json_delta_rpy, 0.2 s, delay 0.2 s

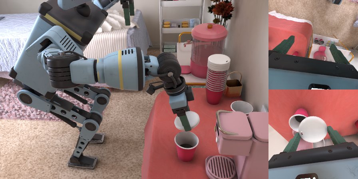R 662 -484 144, 31 1 -95, -1 100 0, 84. L 424 -85 353, 0 0 -100, 0 100 0, 110. Camera 617 -1104 709, -16 80 -58, 99 14 -8

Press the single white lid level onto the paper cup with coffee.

{"right": {"position": {"x": 0.3, "y": -8.3, "z": -0.2}, "grip": 0.68}}
